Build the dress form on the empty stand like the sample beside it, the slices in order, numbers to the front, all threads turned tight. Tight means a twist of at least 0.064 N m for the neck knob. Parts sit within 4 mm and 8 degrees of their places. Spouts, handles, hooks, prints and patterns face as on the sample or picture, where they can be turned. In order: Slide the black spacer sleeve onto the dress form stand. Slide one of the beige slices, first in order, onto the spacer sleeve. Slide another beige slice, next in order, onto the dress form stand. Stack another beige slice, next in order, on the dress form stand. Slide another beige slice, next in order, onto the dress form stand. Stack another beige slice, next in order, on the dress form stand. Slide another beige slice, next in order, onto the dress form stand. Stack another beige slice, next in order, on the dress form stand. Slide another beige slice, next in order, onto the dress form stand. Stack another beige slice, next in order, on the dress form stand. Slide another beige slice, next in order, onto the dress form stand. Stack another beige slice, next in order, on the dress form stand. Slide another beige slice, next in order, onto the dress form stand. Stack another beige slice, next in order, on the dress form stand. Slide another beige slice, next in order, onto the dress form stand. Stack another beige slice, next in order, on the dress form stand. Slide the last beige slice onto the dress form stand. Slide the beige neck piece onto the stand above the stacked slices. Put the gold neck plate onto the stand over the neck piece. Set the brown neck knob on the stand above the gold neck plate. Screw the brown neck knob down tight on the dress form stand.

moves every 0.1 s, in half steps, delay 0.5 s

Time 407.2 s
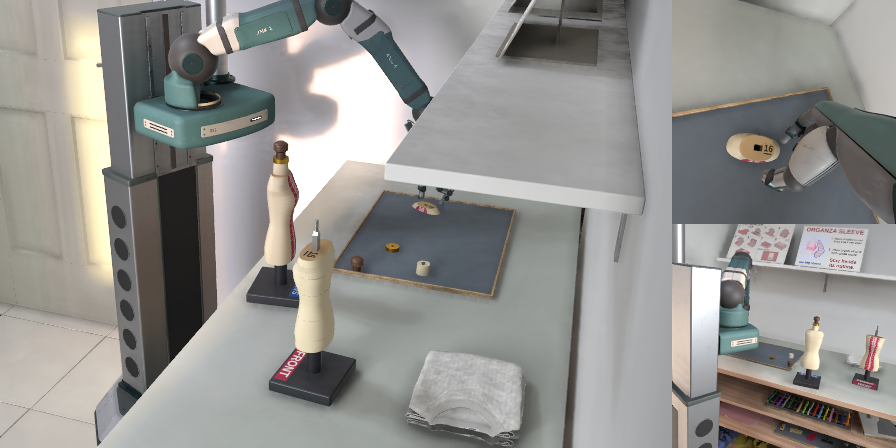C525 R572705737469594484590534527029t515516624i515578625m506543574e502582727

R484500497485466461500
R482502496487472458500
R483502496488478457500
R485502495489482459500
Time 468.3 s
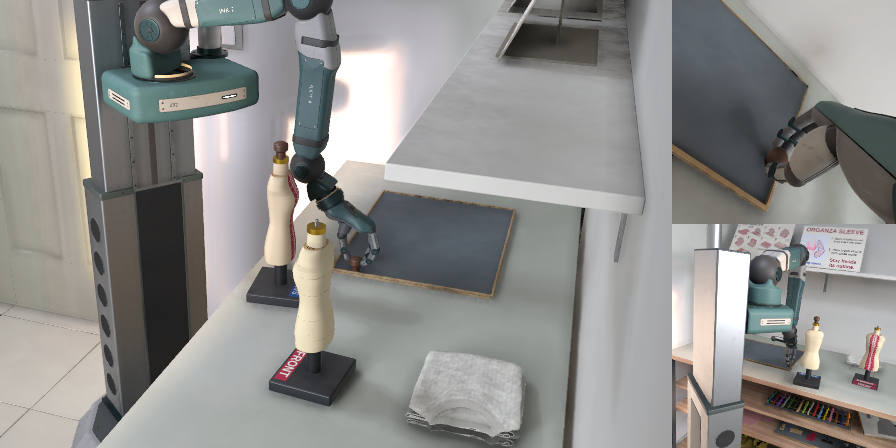C525 R521709655501600500595499468022t515527625i524562626m506565626e491568661

R498478501i499495498
R498478501
R500480500t500511497
R500488500t500512497
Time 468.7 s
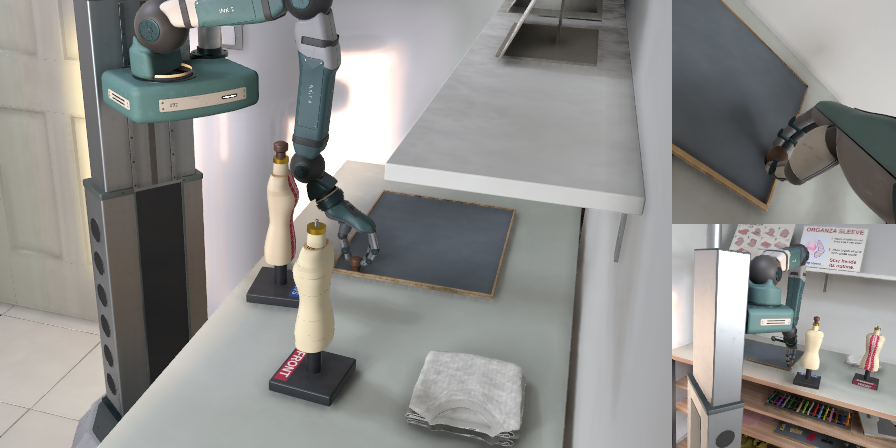C525 R521708655501600500595499468021t516528625i524563626m506565626e491567661

hold
hold
hold
R499486498t501513497
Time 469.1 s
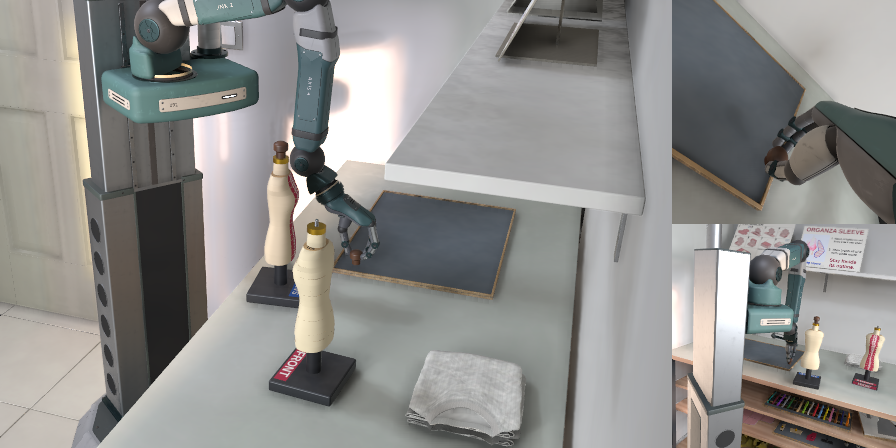C525 R521704655501600500595499468021t516527625i524562625m506564626e490564661

R499468496
R498448490500502500500i499495499
R499432479500504500500m500493497
R498422460500510500500
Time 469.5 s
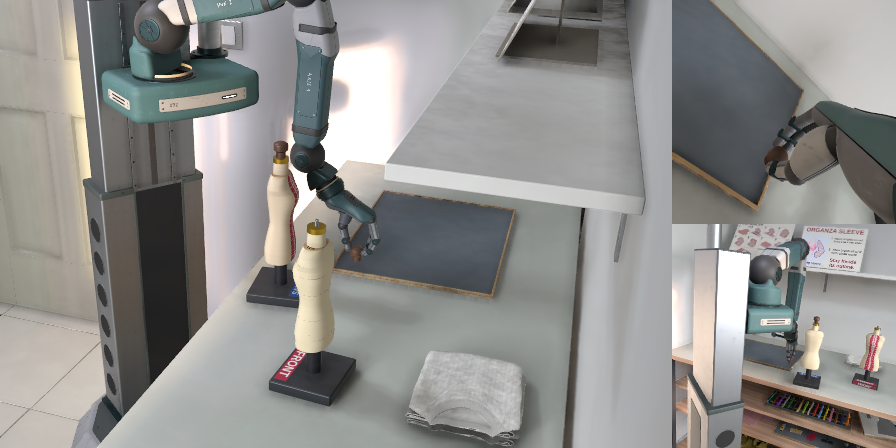C525 R521703655501600500595499468021t515528625i524562625m506564626e490562661

R498420443500514500500
R497424429500516500500
R495432419500518500500
R493438411500520500500
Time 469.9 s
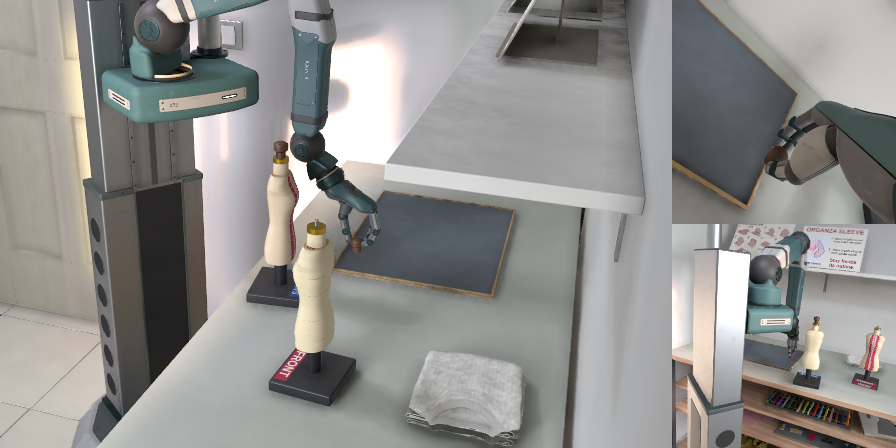C525 R521694654501600500594499467021t516528625i524562625m506565626e487556662

R489440408501520502500
R487440409501520502500
R485440407500518500500
R483442408498518501500
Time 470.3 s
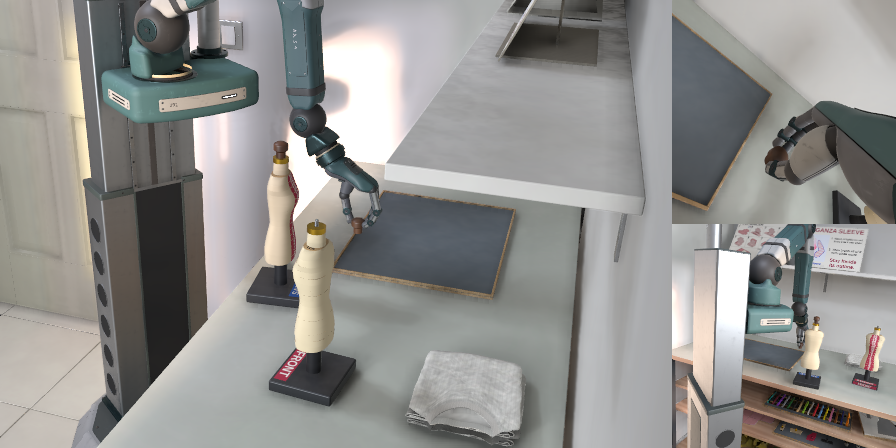C525 R521678641501600500590499457021t515528625i524562625m506565626e477541658

R480442407498518501500
R480442407500518500500
R478444408500518500500
R477444408501516502500
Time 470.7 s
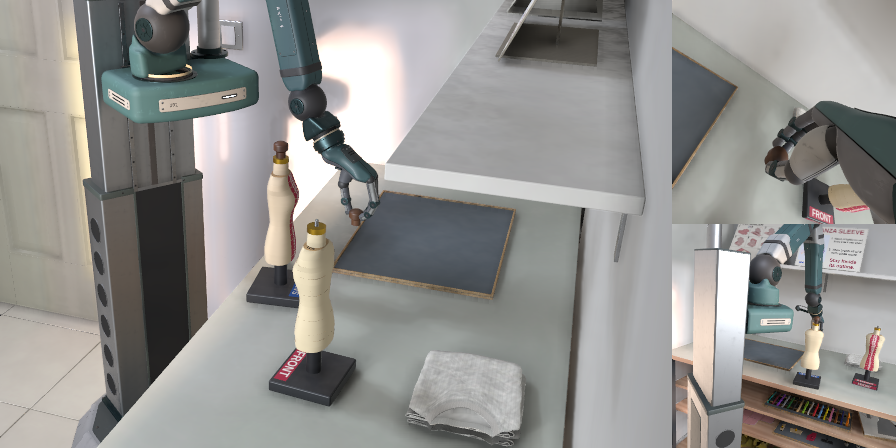C525 R518663620501600500582499443021t515528625i524562625m506565626e463530653

R479440410500516500500
R479440410500514500500
R479440410498514501500
R479444410500514500500
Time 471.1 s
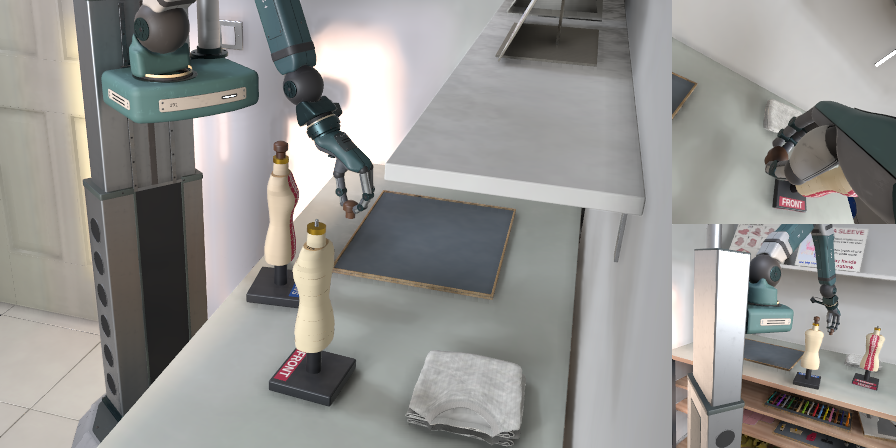C525 R514651601501600500574500432021t515528625i524562625m506565626e454525650

R481446409500514500500
R480454405500514500500
R479464403500512500500
R481478413498510501500
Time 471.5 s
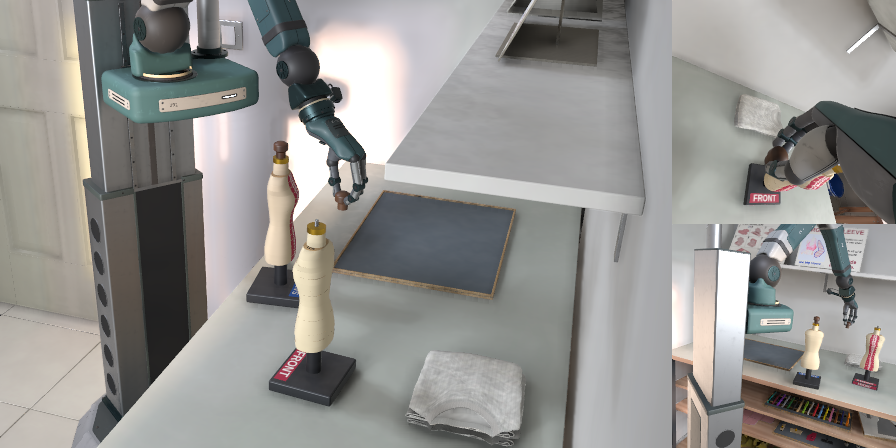C525 R511640584500600500567500425021t515528625i524562625m506565626e449523648

R484492427498508501500
R487498447500506500500
R491500465500506500500
R496502482
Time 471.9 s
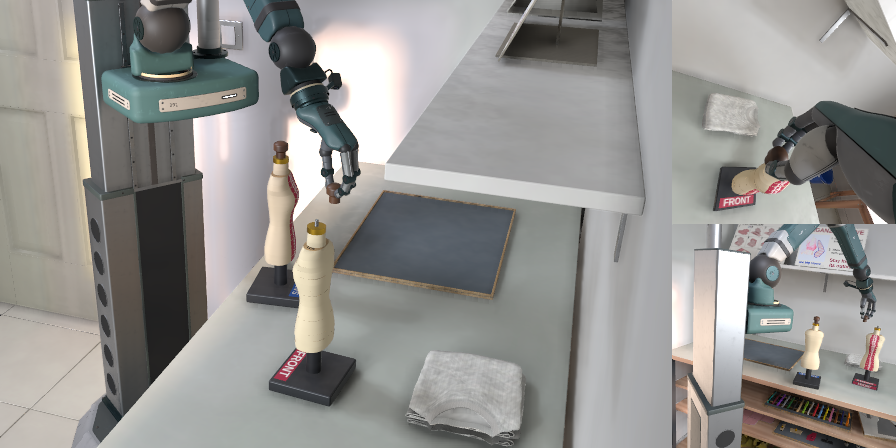C525 R507629565500600501558501419021t515528625i524562625m506565626e445524644

R498500494497500499500
hold
hold
hold
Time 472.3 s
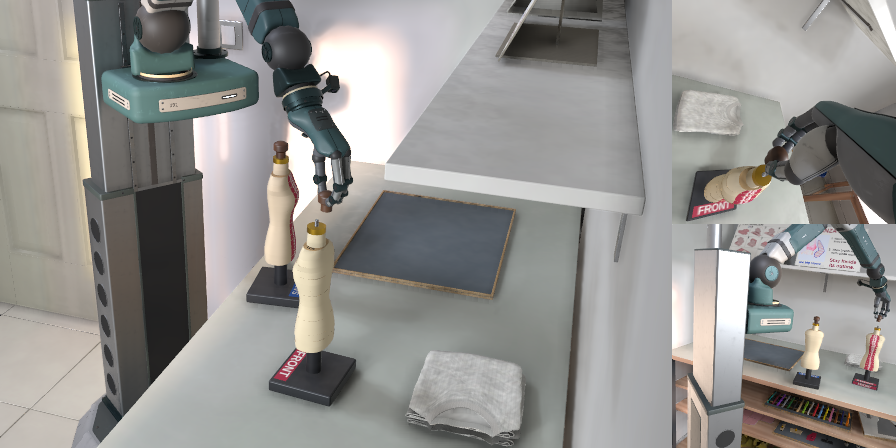C525 R504627550500600501553501415021t515528625i524562625m506565626e445529636

hold
R491500505500502500500
R483500511503502501500
R483504511503502501500
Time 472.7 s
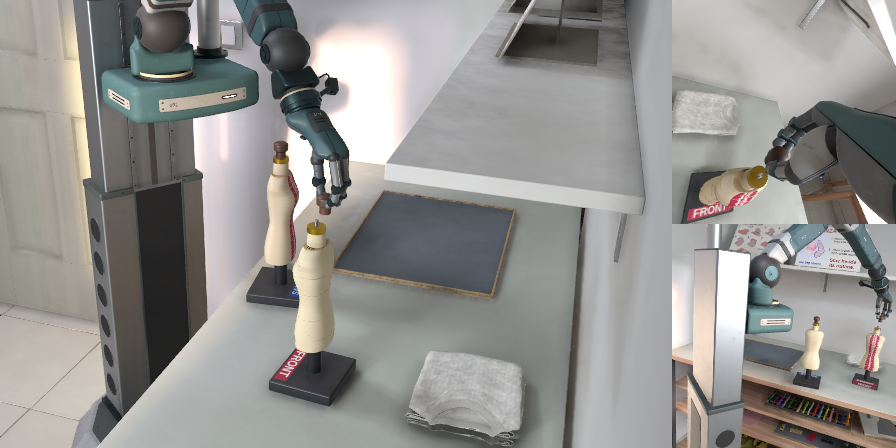C525 R504627550500600500553500415021t515528625i524562625m506565626e445529636

R488510507
R493516505
R498518501
R500518500
R500514500
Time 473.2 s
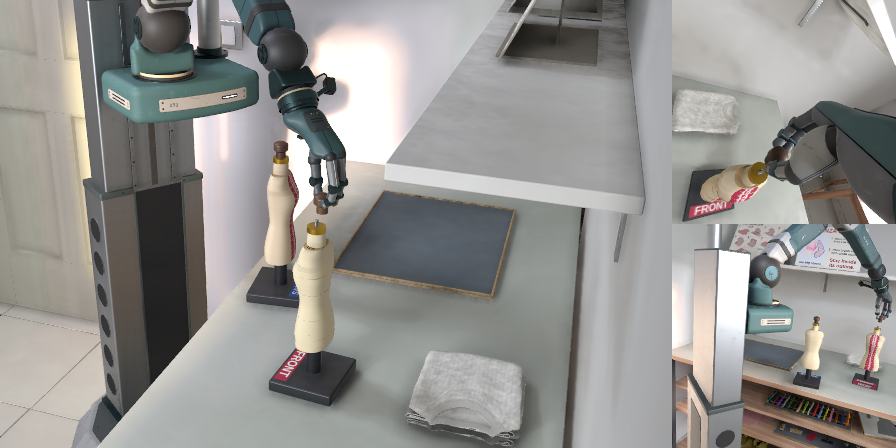C525 R502628551500600501552501415021t515528625i524562625m506565626e444528637

hold
hold
hold
hold
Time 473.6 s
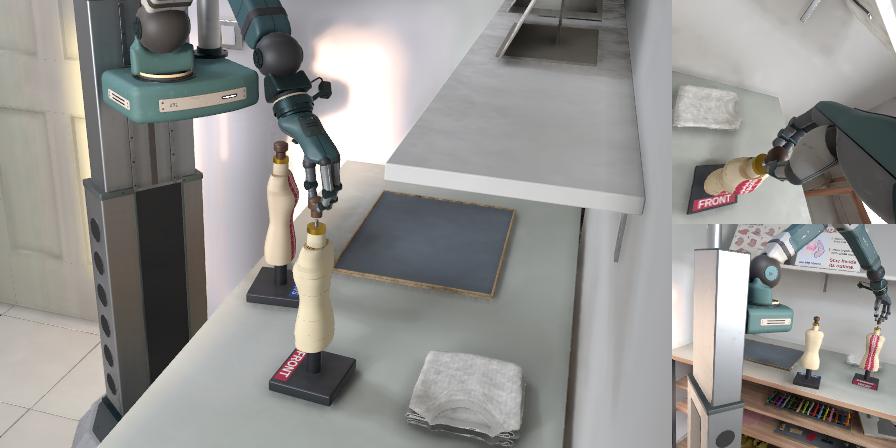C525 R500630552500600501552501414021t515528625i524562625m506565626e444529636

Rt501510498i500496499m500495499
Rt500503499i500499499m500498499
Rt500499500i500501500m500501500
Rt500497500i499503500m500503500
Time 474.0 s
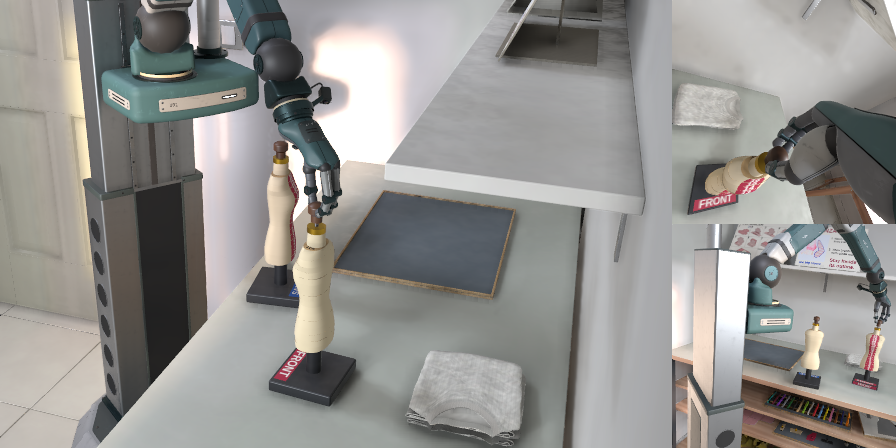C525 R500632552500600501552501414021t516528625i524562625m506565626e444529636

Rt500495500i500505500m500505500
Rt500491499i500512500m500510499
Rt500494499i500509500m500507499
Rt500498500m500503500
Ri500501500
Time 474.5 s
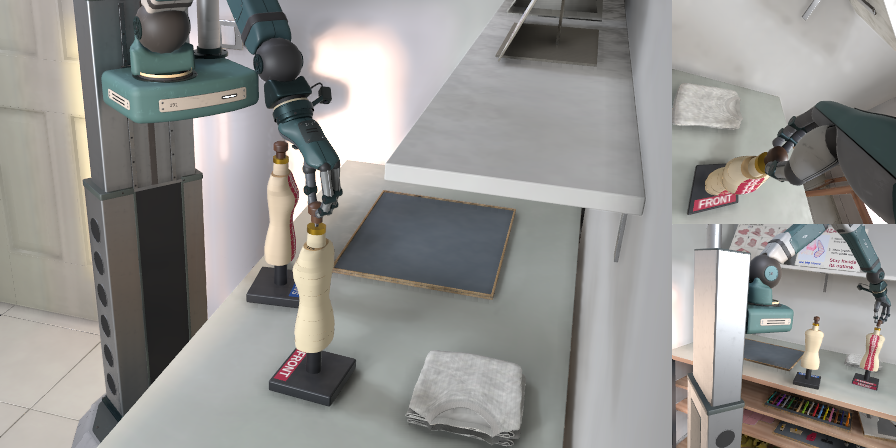C525 R500632552500600501552501414023t515527625i524563625m506565626e444529636

R500500500498492507500
R503500501497480514500
R505502502496464525500
R505504502495450532500
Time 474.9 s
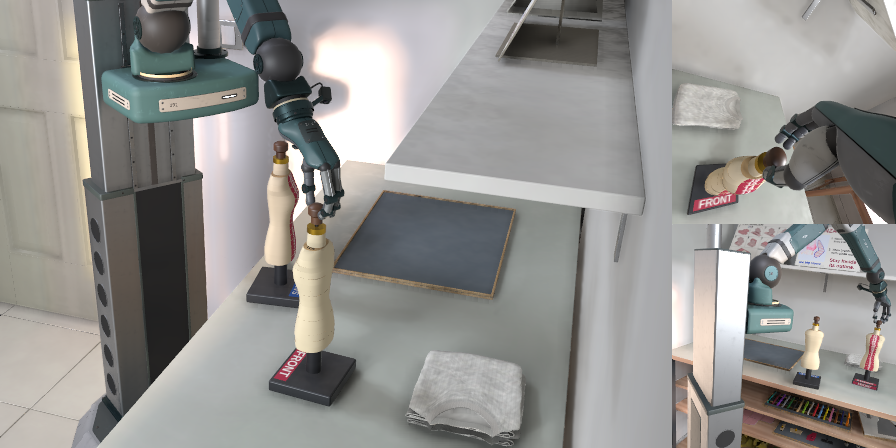C525 R500632552500600501552501414040t515519624i524574625m506575625e444529636

R506504504492434541500
R507502506491420546500
R505502509491410550500
R503504509493402550500
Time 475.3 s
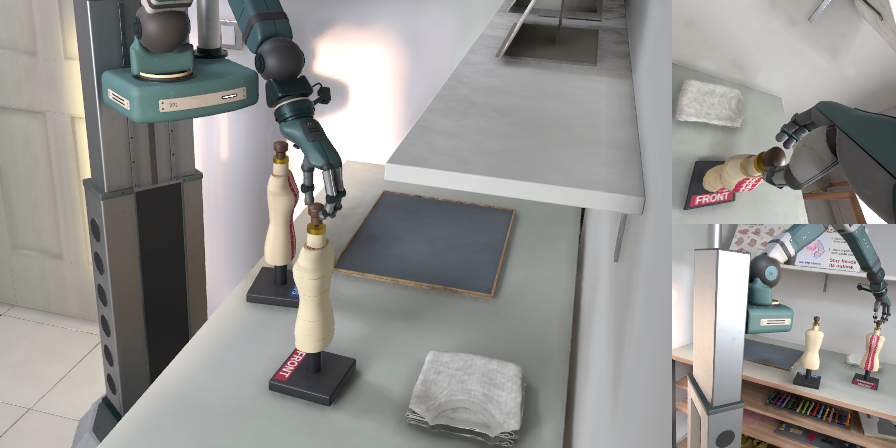C525 R500632552495600500558503418039t515520625i524574625m506574626e445530636

R501506508494398547500
R496504508495396544500
R494502507498396541500
R493502505501394538500
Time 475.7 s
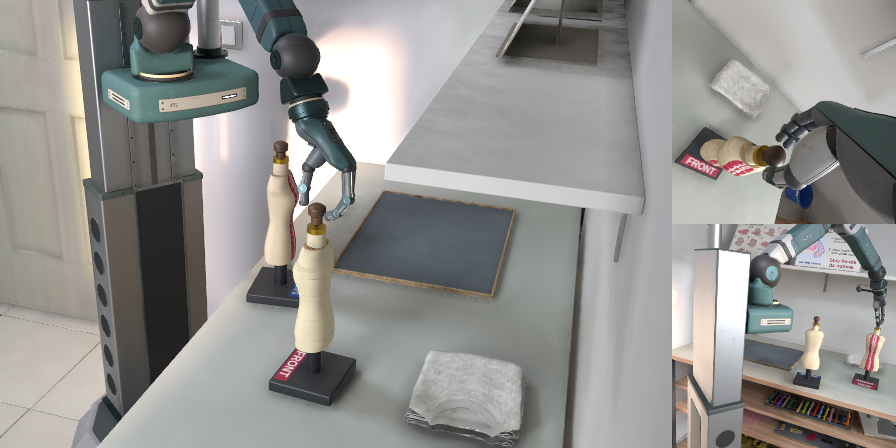C525 R500633552469594486585521452039t515520625i524574625m506574626e448533634

R493502503502392535500
R490500502506394532500
R489500500508398527500
R489500498510406522500
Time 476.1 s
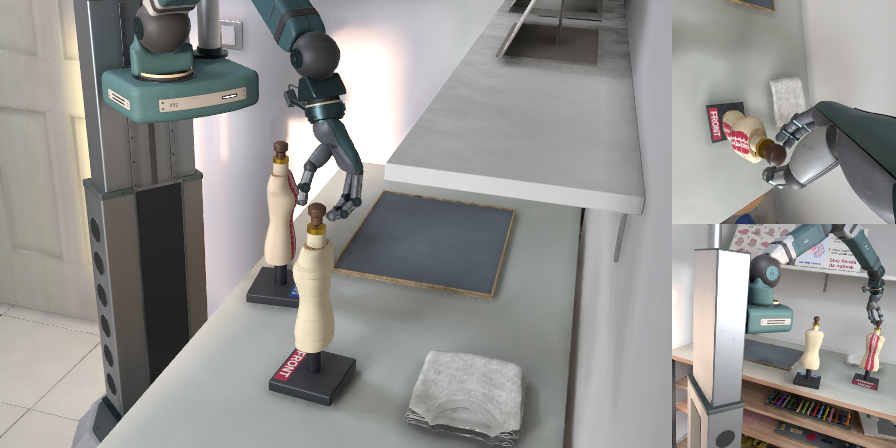C525 R500633553463578450580555525039t515520625i524574625m506574626e452536633

R492500495510422515500
R494500496509438512500t500506500i500495500m500494500
R496500495507456508500
R497500497506472504500t500506500i500495500m500494500
